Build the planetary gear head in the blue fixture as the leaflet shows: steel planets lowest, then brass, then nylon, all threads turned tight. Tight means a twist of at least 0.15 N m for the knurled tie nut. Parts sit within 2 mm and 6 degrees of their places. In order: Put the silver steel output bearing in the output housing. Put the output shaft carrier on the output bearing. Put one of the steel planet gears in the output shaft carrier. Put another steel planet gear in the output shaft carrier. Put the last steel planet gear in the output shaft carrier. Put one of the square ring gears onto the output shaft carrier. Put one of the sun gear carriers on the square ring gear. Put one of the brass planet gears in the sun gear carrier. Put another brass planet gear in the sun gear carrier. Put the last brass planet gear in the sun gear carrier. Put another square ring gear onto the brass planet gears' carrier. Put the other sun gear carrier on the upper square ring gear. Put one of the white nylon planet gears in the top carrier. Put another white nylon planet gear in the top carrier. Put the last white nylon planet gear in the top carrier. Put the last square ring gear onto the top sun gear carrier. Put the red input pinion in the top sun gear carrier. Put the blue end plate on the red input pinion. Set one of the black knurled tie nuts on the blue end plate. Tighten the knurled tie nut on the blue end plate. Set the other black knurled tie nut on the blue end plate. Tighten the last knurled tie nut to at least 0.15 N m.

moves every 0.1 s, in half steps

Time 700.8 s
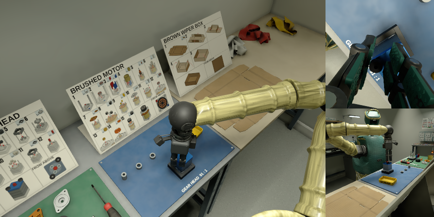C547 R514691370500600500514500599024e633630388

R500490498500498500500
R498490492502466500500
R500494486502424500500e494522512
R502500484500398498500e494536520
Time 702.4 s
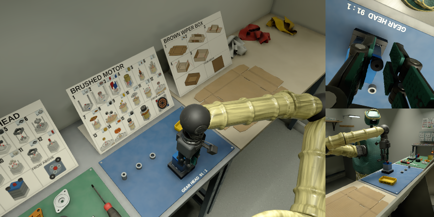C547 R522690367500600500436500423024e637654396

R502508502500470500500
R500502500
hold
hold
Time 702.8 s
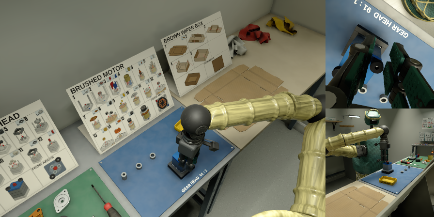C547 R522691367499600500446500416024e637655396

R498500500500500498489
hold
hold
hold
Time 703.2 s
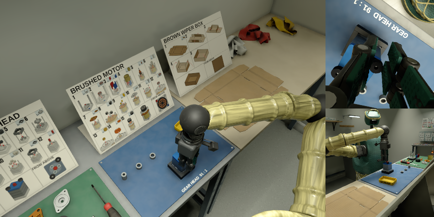C547 R522691367500600500447500415019e637655396

R500500500502502502500
R498500496502532502500
R492498492500572500500e494478496
R488498490498596500500e490472496
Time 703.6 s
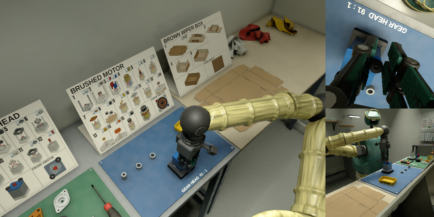C547 R521691366500600500427500431019e636653396

R484500490500604500500e490468496
R484500494500606502500e492464492
R484500496500604502500e494464490
R484498500498608502500e492464490
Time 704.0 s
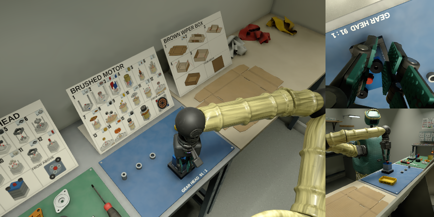C547 R518691365500600500400500501019e634646394

R484500502500608500500e492464490
R486500506500608500500e492464488
R488498508500608502500e496466486
R490498510500608502500e500466486
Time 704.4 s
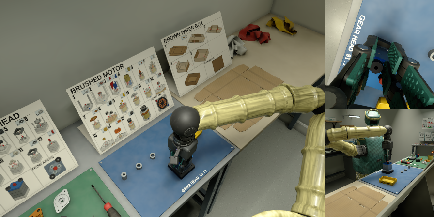C547 R515691366500600500431500572019e633638392

R492498514500610502500e500466484
R494500514500612500500e502466484
R498500512500590500500e502472486
R500500508500558500510e502480490
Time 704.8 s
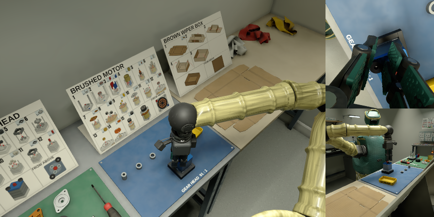C547 R514691369500600500500500600019e633632389

R500500502500530500503e502490494
R500498500500512500504
R500494500
R500490500500498500500
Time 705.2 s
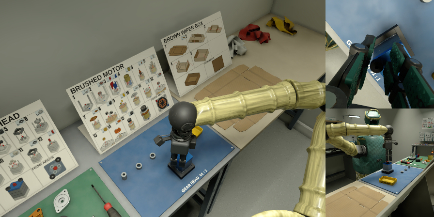C547 R514691370500600500514500599024e633630388

R500492494500468500500
R500496488502428500500e494520512
R500500484502400498500e494532520
R504500484500390498500e496536520
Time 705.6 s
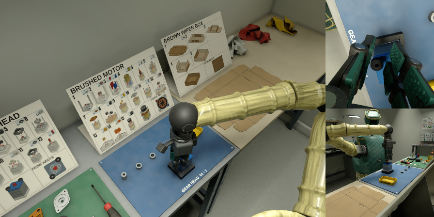C547 R514690368500600500469500595024e633633390

R508500486500390498500e502536516
R512500488500392500500e506538514
R514500490500392500500e508536512
R514500494500392500500e508534510
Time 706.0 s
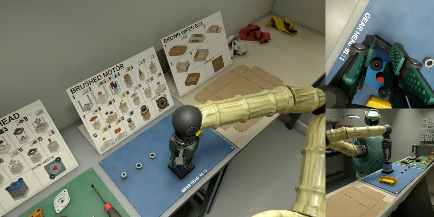C547 R517689365500600500410500543024e633641393

R514500496500394498500e508536512
R516500498502394498500e508536510
R516500502502396500500e510536508
R514502506500396500500e510538508
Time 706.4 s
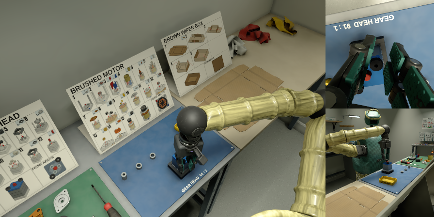C547 R520689365500600501406500467024e635649395

R512502510500396498500e506540510
R508506508500414498500
R506508506500442498500
R504506502500468500500
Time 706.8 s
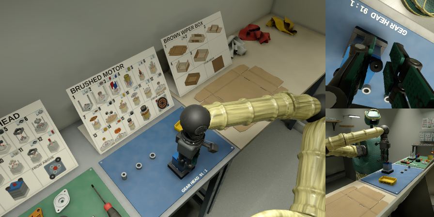C547 R522691367500600500442500418024e637655396

R500504500
hold
R498500500
hold
hold
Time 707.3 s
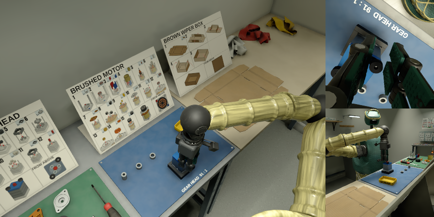C547 R522691367500600500447500415024e637656396

R500500500500500500489
hold
hold
hold
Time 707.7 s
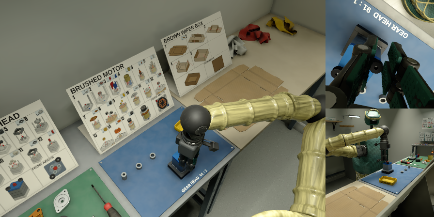C547 R522691367500600500447500415019e637656396

R498500498500510500500
R496500494500546500500e496484496
R490498490500584500500e492474496
R488500490500600500500e492468494
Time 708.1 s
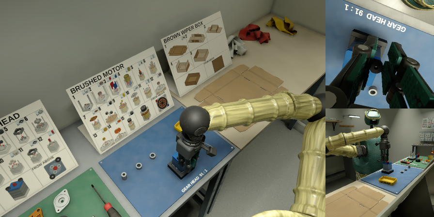C547 R521691366500600500423500436019e636653396

R486500492500604500500e492466494
R484500496500604500500e492466494
R484500498500602500500e492464492
R486500502500604502500e494466490
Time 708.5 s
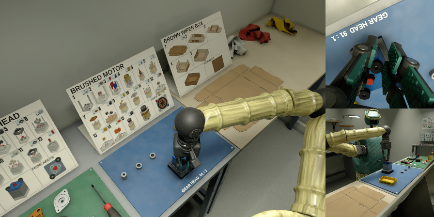C547 R518691365500600500400500508019e634645394

R486500504500606502500e496468490
R488498508500608502500e494466488
R488500510500608500500e496466488
R492500512500608500500e498464486
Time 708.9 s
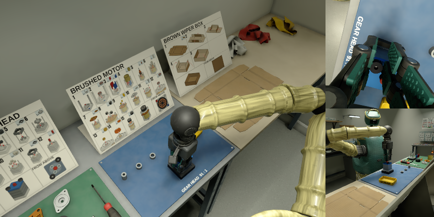C547 R515691366500600500436500576019e633638392

R494500514500610500500e502464484
R498500514500608500500e504468484
R500500510500582500500e504476486
R502500506500550500510e504484490
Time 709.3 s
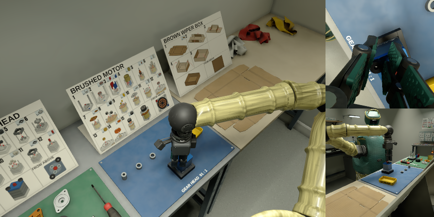C547 R514691369500600500503500600019e633632389

R502498502500524500503
R502498500500508500504
R500494498
R498490498500492500500
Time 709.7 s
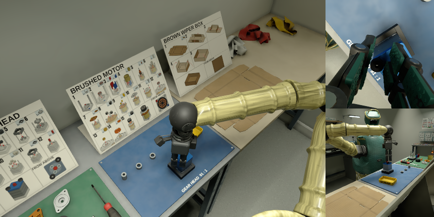C547 R514691370500600500514500599023e634631388

R498490492500456500500e496512508
R500496486500416498500e494526516
R504500484502394498500e496532518
R506502484502390500500e500534516
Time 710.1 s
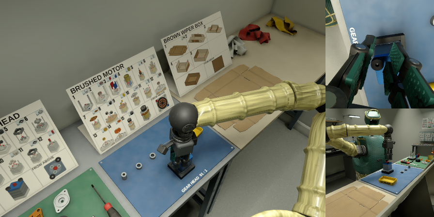C547 R515690367500600500462500593023e633635391

R510500486500390500500e502534514
R510500490500392498500e504536514
R512500492500392498500e504534512
R514500494500392498500e508538512
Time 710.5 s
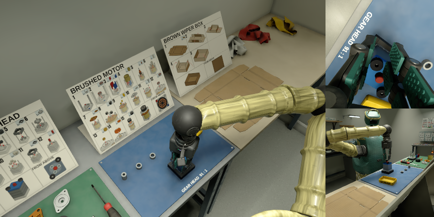C547 R517690365500600500407500537023e633642393

R516500496500394500500e510538510
R516502500500394500500e510536508
R516500504500396498500e508538510
R514500506500398498500e508536508
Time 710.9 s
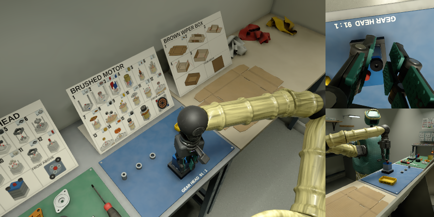C547 R520689365500600500408500461023e635650395

R512502510500400500500e506534506
R508506508502422500500e504528506
R504510504502450500500
R500508502500474500500
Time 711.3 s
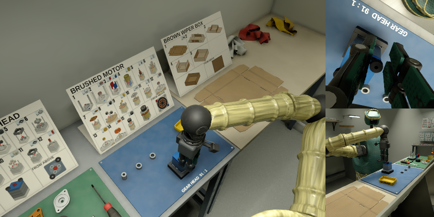C547 R522691366500600500444500417023e637656397

hold
hold
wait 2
R500500500500500498490
hold
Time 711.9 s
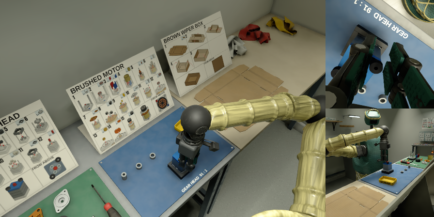C547 R523691367500600500448500415023e637657397

R498500500500500500500
hold
R498498498500506500500
R496498494500540500500
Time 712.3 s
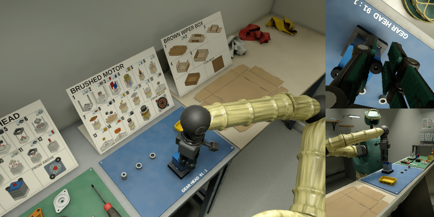C547 R522691367500600500446500416019e636656397

R490498490500578502500e496476494
R486500490500600502500e492472494
R484498492500604500500e490468496
R484498494500602500500e492466494
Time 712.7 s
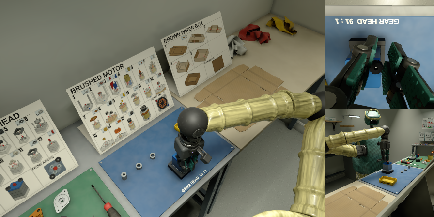C547 R520691365500600500406500466019e635650396

R484498498500602502500e494462490
R484498500500604502500e494464490
R484498504500606502500e492466490
R486500508500608500500e494466490
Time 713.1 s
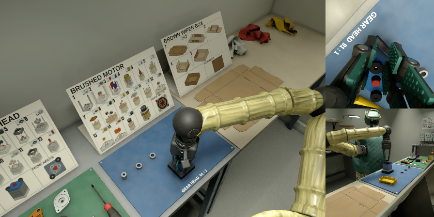C547 R516691365500600500409500541019e633643394

R488500510500610500500e496464488
R490500512500608500500e498464486
R494500514500610500500e500466484
R496500516500610500500e504468484
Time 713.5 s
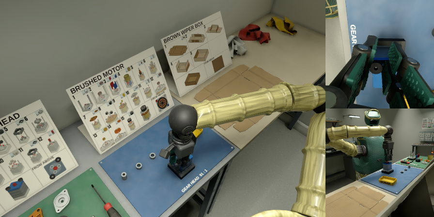C547 R514691368500600500466500594019e632636391

R500498512500588500500e504474486
R502498506500556500510e504482490
R502498502500528500503
hold
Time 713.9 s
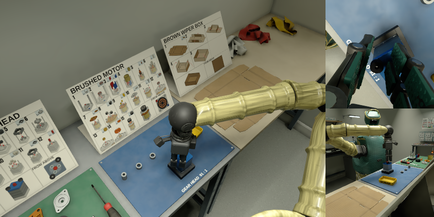C547 R514691369500600500513500599027e633632389

R500496500500502500497
R500490498502498500500
R500490492502464500500
R498496488500424498500e494522514
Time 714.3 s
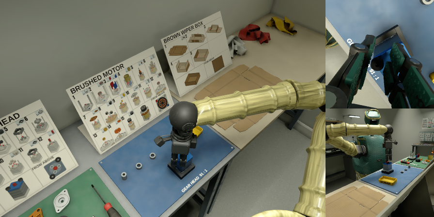C547 R514690369499600500504500600024e633631389

R502500486500398498500e494536520
R506502484500390498500e498538520
R510500484500390500500e502534514
R510500488500390500500e504534512
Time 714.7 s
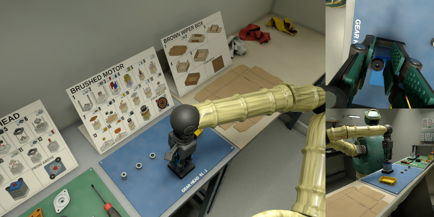C547 R515690366500600500432500574024e633639392

R514500492502390500500e506538512
R516500492500392498500e506538512
R516500496500392498500e508536510
R514500500500394500500e508536508
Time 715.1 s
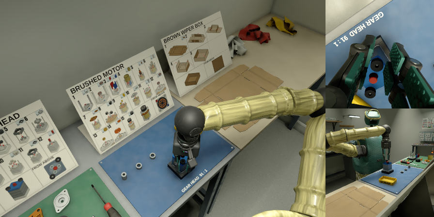C547 R518690364500600500400500502024e634647395

R516500504500396500500e508538508
R514502506500398498500e508538510
R512502508502398498500e506534508
R508506508502416500500e504526504
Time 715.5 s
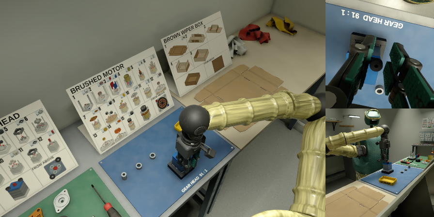C547 R522690366500600500427500432024e636654396

R506508506500444500500e504522504
R502508502500470500500
hold
hold
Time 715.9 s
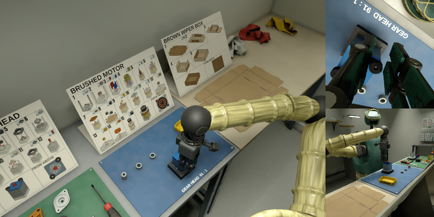C547 R522691367499600500448500415024e637658397

hold
hold
R500500500500500498489
hold
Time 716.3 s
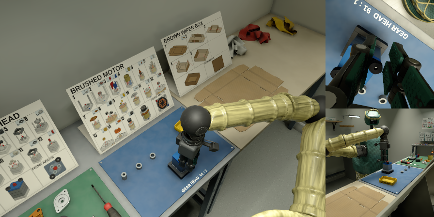C547 R523691367500600500447500415019e636657397

R498498500500500500500
hold
R498498498500514500500
R494498494500552500500e498482496
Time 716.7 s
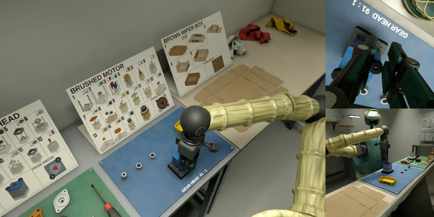C547 R522691366500600500440500420019e636657397

R490498490500586502500
R486498490500602502500e494468494
R484498494500604500500e490470496
R482498496500604500500e490464494
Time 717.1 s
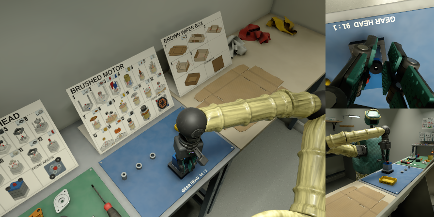C547 R519691364500600500402500481019e635650396

R484498500500604502500e492464490
R484498502500604502500e494464490
R484498506500606500500e492466492
R486500508500608500500e494466490
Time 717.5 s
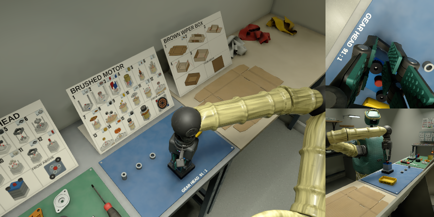C547 R516691365500600500417500556019e633643394

R488500512500608500500e498464486
R490500514500608500500e500466486
R494500516500610500500e502468486
R498500516502606500500e504468484
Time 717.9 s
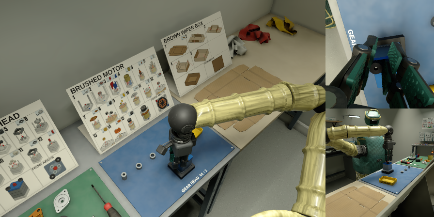C547 R514691368500600499483501599019e632636391

R500498510502578500500e504476488
R502498506500548500510
R502498502500522500503
R502498500500506498505
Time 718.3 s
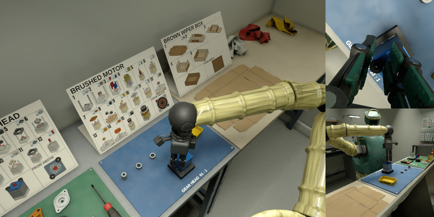C547 R514691370500600500514500599022e633632389

R500494500
R498490498500490500500
R498492490502452500500e498510506
R502498484502414500500e496526514
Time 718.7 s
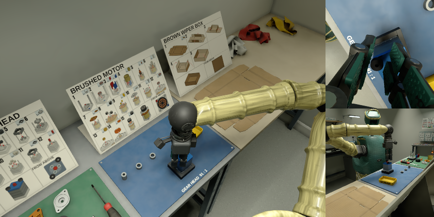C547 R514690368500600501490499600024e633633390

R504500484500396498500e496534518
R506500486500394498500e498534516
R508500486500392500500e502536514
R512500488500392500500e506536512
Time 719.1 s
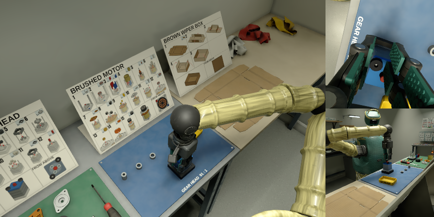C547 R515690366500600500422500563024e632640393

R516500490500392498500e508532510
R516500494500392498500e508536510
R516500496500394500500e508536508
R516502500500396500500e508536508
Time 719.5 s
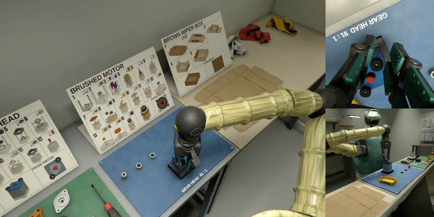C547 R519690364500600500401500489024e634647395

R516500504502396500500e508538508
R512502508502396498500e506534508
R510502510500400498500e504534508
R508506508500420498500e504528506
